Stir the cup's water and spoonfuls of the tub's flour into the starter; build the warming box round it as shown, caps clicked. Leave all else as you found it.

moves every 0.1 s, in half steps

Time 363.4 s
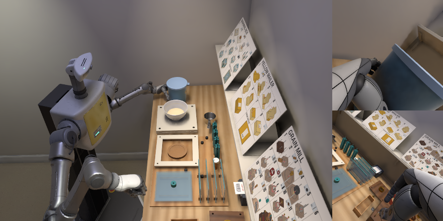C539 R453766449516599504595484525006t516535634i517567635m507547580r489544571e366787432 L495838722579523443442500419104t506529624i524365619m506366620r489365617e368832680

Li500505504m500505504r500505504
Lt500497501i501504504m500505504r500504504
Li501505504m500506504r500505504
Li500505504m500505504r500505504
Li500506504m500505503r500506504
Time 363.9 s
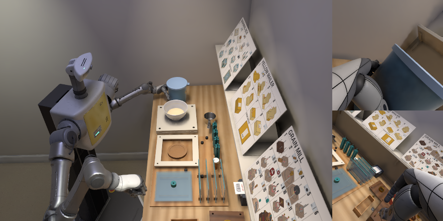C539 R453766449516599504595484525006t516535634i517567635m507547580r489544571e366787432 L495838722579523443442500419104t507526625i525372625m506373626r489372622e368832680

Lt500499500i500501500m500505503r500505504
Lt500497500m500505503r500505503
Lt501496501m500504503r500505503
Lt501495502m500499500r500506503
Lt501495502i500499499r500505503
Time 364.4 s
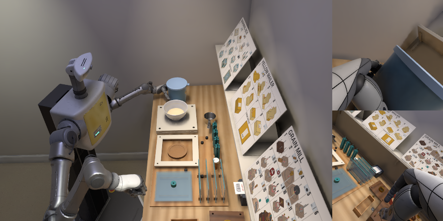C539 R453766449516599504595484525006t516535634i517567635m507547580r489544571e366787432 L495838722579523443442500419104t508521627i525373626m506378631r489381628e368832680

Lt500496502m500498498r500505503
Lt500497502r500499500
Lt500495501i500502501m500503501r500498498
Lt499481504i499509504m500507502
Lt500468505i499516506m500511503
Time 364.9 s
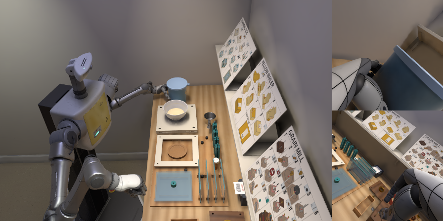C539 R453766449516599504595484525006t516535634i517567635m507547580r489544571e366787432 L495838722579523443442500419104t508515629i525375626m506378630r489380628e368832680

Lt499467504i499516505m500512502r500506502
Lt499468504i499516505m500514503r500507502
Lt499468503
Lt499468504r500507502
Lt499468503r500506502
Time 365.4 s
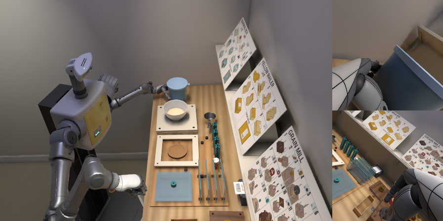C539 R453766449516599504595484525006t516535634i517567635m507547580r489544571e366787432 L495838722579523443442500419104t509513630i525377627m506378630r489381628e368832680

Lt499468503
Lt499467503i500514504
L498500501t499467503r500506502
Lt499467503
Lt499467503
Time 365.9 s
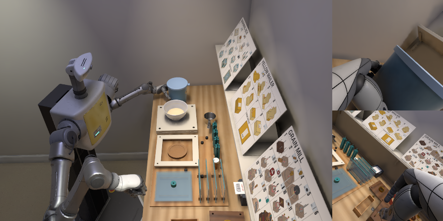C539 R453766449516599504595484525006t516535634i517567635m507547580r489544571e366787432 L495838722579523443442500419104t509513630i525377627m506379630r489381628e368832680

Lt498467503r500507502
Lt498468503
Lt498468503
L498494501498500497500t498468503
L498482501494500492500t498468502
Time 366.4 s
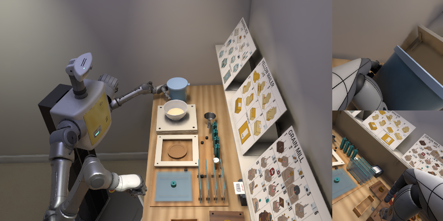C539 R453766449516599504595484525006t516535634i517567635m507547580r489544571e366787432 L495838722579522443442500419104t509513631i525377627m506378630r489381628e368832680

L498464501491500485500t498468502
L498448501486500478500t498468502
L497442500484500477500t498468502r501508502
L497444500484500477500t498469502
L498454501487500480500t497469502
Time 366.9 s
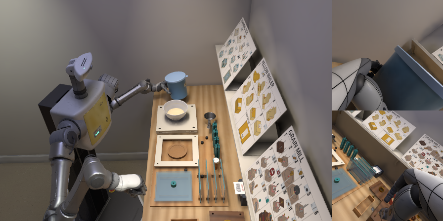C539 R453766449516599504595484525006t516535634i517567635m507547580r489544571e366787432 L495825722581500442442500419104t509512631i525377627m506378630r489381628e369834678

L498468501489500486500t497469502
L498480501494500492500t497469502
Lt497469502
Lt497469502
L497498500499500498500t497469502r500509503
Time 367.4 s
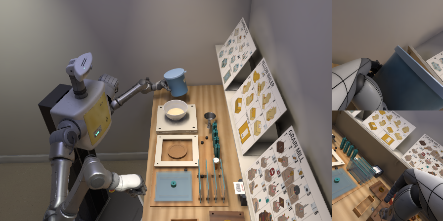C539 R453766449516599504595484525006t516535634i517567635m507547580r489544571e366787432 L495820723581492442442500419104t509512631i525377627m506378630r489381628e371835677

Lt497469502
Lt497469502
Lt497469502
Lt497469502
Lt496469502
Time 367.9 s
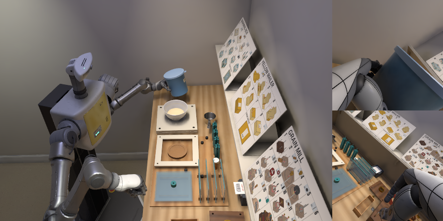C539 R453766449516599504595484525006t516535634i517567635m507547580r489544571e366787432 L495820722581491442442500419104t509512631i525377627m506378630r489381628e371835677

Lt496469502
L507496499t496469502
L523494500t496469502
L544492501500502500500t496470502
L564490498t496470502
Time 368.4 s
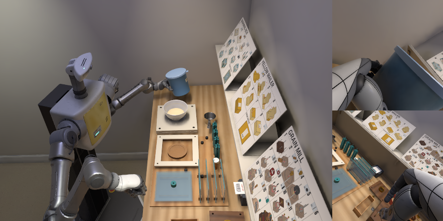C539 R453766449516599504595483525006t516535634i517567635m507547580r489544571e366787432 L501819722581491441441499419104t509512631i525377627m506378630r489381628e375835679

L577490498500502500500t496470502
L586488499499504498500t496470502
L588488500500504500500t496470502
L589490497500504500500t495470502
L589492497500504500500t495470502r501509503
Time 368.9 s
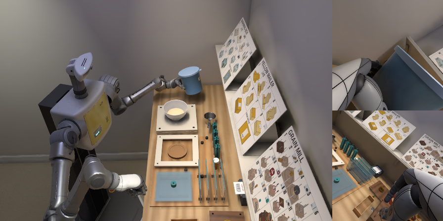C539 R453766450516599504595484525006t516535634i517567635m507547580r489544571e366787432 L524817722578491438438500422104t509512631i525377627m506378630r489381628e395834686

L592492497500504500500t495470502
L590494498500504500500t495470502
L590494498500504500500t495470502r501507502
L590496498500504500500t495470502
L589500497501504502500t495470502
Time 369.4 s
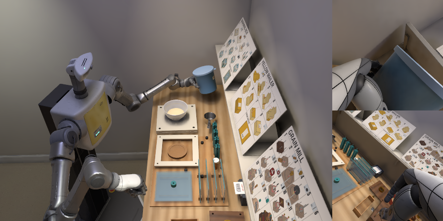C539 R453766450516599504595484525006t516535634i517567635m507547580r489544571e366787432 L549816721575490434434500425104t509512631i525377627m506378630r489380628e420829689

L582506495t495470502
L571510490t495470502
L554512488t495470502r500508502
L535508490t494470502
L519504492500498500500t494470502
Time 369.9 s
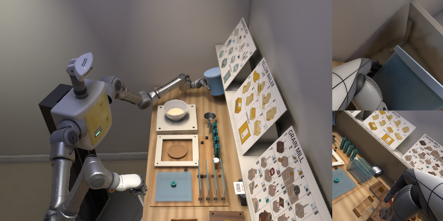C539 R453766450516599504595484525006t516535634i517567635m507547580r489544571e366787432 L567820719574491433433500426104t509512631i525377627m506378630r489381628e438824686

Lt494470502r501509502
Lt494470502
Lt494470502r501510503
Lt494470502r500511503
Lt494470502
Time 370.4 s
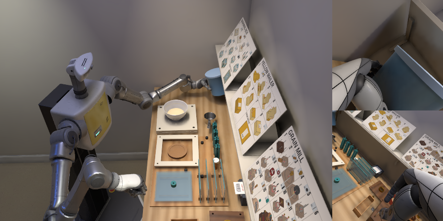C539 R453766450516599504595484525006t516535634i517567635m507547580r489544571e366787432 L568820718574491434433500425104t509512631i525377627m506378630r489381628e439823686

Lt494470502r501510503
L496494498t494471502r501510503
Lt494471502
Lt494471501r501509503
Lt493471501
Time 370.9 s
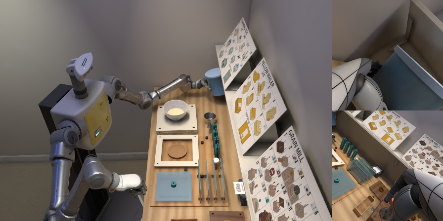C539 R453766450516599504595484525006t516535634i517567635m507547580r489544571e366787432 L568820718574491434433500425104t509512631i525377627m506378630r489381628e439824686

Lt493471501i500514504
L499496498500500500500t493471501r500508502
L497506500502500503500t493471501
L497518500506500508500t493471501
L499530498513500513500t493472501r501509503
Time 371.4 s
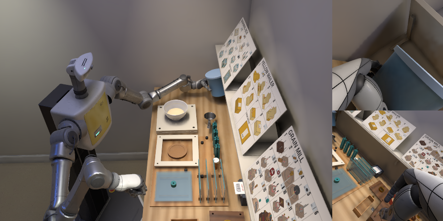C539 R453766450516599504595484525006t516535634i517567635m507547580r489544571e366787432 L568823718575495434433499425104t509512631i525377627m506378630r489380628e439823686

L499538498516500518500t493472501r501510503
L498540497516500518500t493472501
L499536498514498515500t493472501r500509502
L499530498513500513500t493472501
L499524498509500511500t492472501
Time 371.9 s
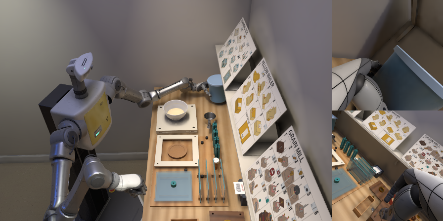C539 R453766450516599504595484525006t516535634i517567635m507547580r489544571e366787432 L569835718574515434434500425104t509512631i525377627m506378630r489380628e438822689

L497518500507500509500t492472501r501511503
L497512500506500505500t492472501r501512503
L496504498504500502500t492472501
Lt492472501
Lt492472501i500515505
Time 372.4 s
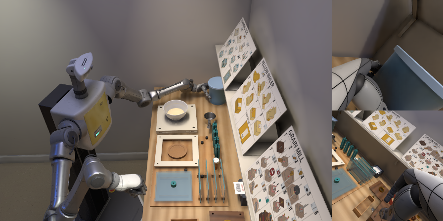C539 R453766450516599504595484525006t516535634i517567635m507547580r489544571e366787432 L568838718573522435434500425104t509512631i525377627m507378630r489380628e437822689

Lt492472501
L499498498t494479502i500511504m500511502r500509503
Lt498493501i500504501m500504501r500503501
Lt500501500i500500499m500499500r500499500
Li500499499m500499499r500499499
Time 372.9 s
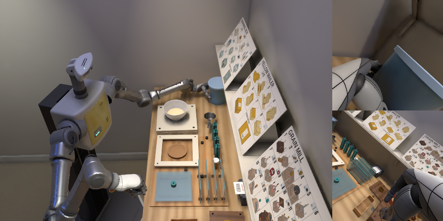C539 R453766450516599504595484525006t516535634i517567635m507547580r489544571e366787432 L568838718573522435434500425104t508514630i526376626m507377630r489380628e438822689

L497498500t500500499i500499499m500499499r500499499
Li500498499m500499499r500499499
Lt500502498i500497497m500497497r500497498
Lt499510496i500492494m500494495r500492494
Lt498518492i499488491m500491493r500488491
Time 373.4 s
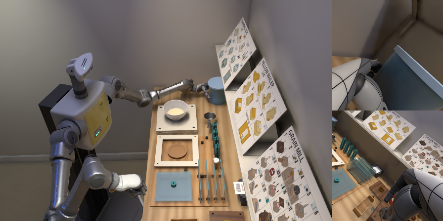C539 R453766450516599504595484525006t516535634i517567635m507547580r489544571e366787432 L568839718573522435434500425104t508516629i526373624m507374628r489377626e438822689

Lt498517490i499486490m500490492r500487489
Lt499514489i499491492m500490491r500488489
Lt500507492i500495495m500491490r500493493
Lt500504496m500493493r500493493
Lt500502498
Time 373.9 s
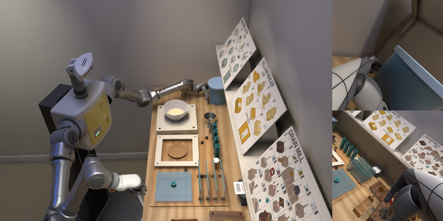C539 R453766450516599504595484525006t516535634i517567635m507547580r489544571e366787432 L568839718573522435434500425104t506538616i525358612m507359613r489360611e438822689

hold
hold
hold
hold
L486490511
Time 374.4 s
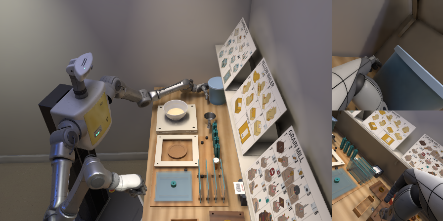C539 R453766450516599504595484525006t516535634i517567635m507547580r489544571e366787432 L568839718573522435434500425104t506538615i525358612m507357612r489357608e438822689

L470482523
L455474537
L446466542503502500500
L439450529509508498500
L437436511516514498500
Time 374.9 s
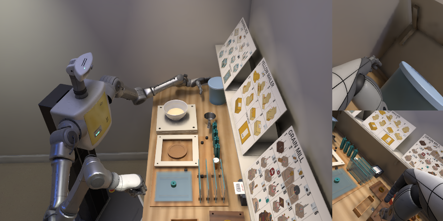C539 R453766450516599504595484525006t516535634i517567635m507547580r489544571e366787432 L558832726572523435433501426104t506538615i525358612m507357612r489357608e427821696

L441424485520520497500
L445416462525526496500
L453418443525528496500
L462424431522526496500e462476529
L469430421520526497500
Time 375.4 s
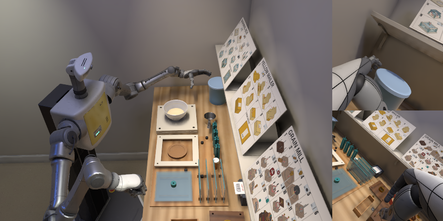C539 R453766450516599504595484525006t516535634i517567635m507547580r489544571e366787432 L544812718560536428420517442104t506538615i525358612m507357612r489357608e413816705

L474434414520526497500
L477436412520524497500
L479440408519524498500
L480444406516524498500
L481446404516524498500
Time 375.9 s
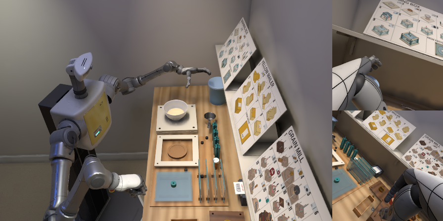C539 R453766450516599504595484525006t516535634i517567635m507547580r489544571e366787432 L537796694545549425411528465104t506538615i525358612m507357612r489357608e410810711

L482448402517524499500
L482450402517524499500
L484452401517524499500
L484454401517522499500
L485452400517522499500
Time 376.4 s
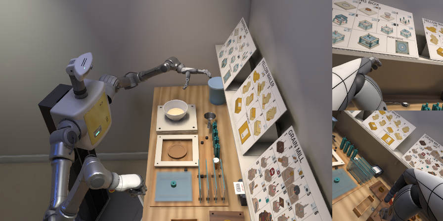C539 R453766450516599504595484525006t516535634i517567635m507547580r489544571e366787432 L531783665528563428406532492104t506538615i525358612m507357612r489357608e416801715

L484454398517524499500
L484454401517524499500
L484456401516522501500
L485456400517522502500
L485454400518522501500
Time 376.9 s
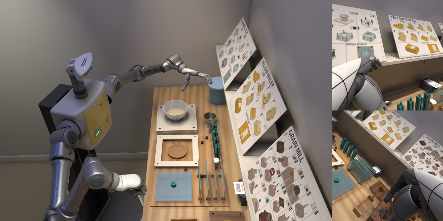C539 R453766450516599504595484525006t516535634i517567635m507547580r489544571e366787432 L527773640514574434406531515104t506538615i525358612m507357612r489357608e432787718

L485454400517522499500
L484454398516522501500
L483454399516522501500e586430471
L481456401517520499500
L478456400516520498500
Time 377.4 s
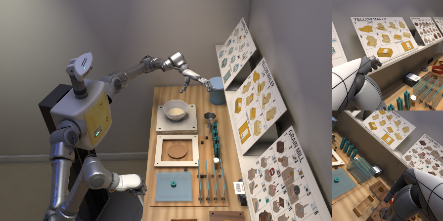C539 R453766449516599504595484525006t516535634i517567635m507547580r489544571e366787432 L522761610500585448412525541104t506538615i525358612m507357612r489357608e454767712

L474458398514520499500
L471458398515520496500
L469460398515518496500
L464464399514518495500
L458466401512518493500
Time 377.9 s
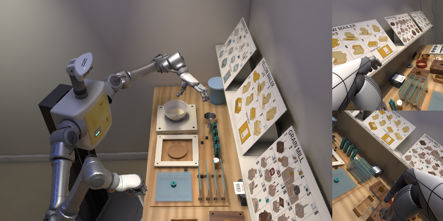C539 R453766449516599504595484525006t516535634i517567635m507547580r489544571e366787432 L514752583494592462421519559104t506538615i525358612m507357612r489357608e478756692

L455468403512516493500
L451472404511514491500
L446474405511514491500
L445476406511514489500
L443478410510512487500
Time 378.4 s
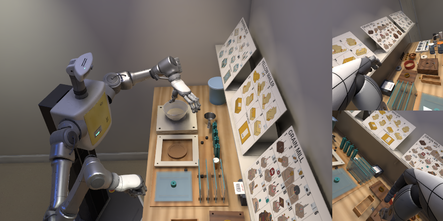C539 R453766449516599504595484525006t516535634i517567635m507547580r489544571e366787432 L501745557497597475432516571104t506538615i525358612m507357612r489357608e494747665

L438482411509510488500
L438482414509510488500
L441484417509510488500
L445486429507510489500
L453488443505508491500
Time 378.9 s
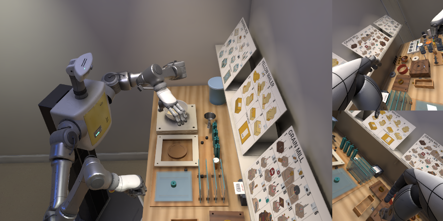C539 R453766449516599504595484525006t516535634i517567635m507547580r489544571e366787432 L486741534506599484441516579104t506538615i525358612m507357612r489357608e499736636

L466492460504506492500
L478494474501504494500
L488496491
hold
L498498504
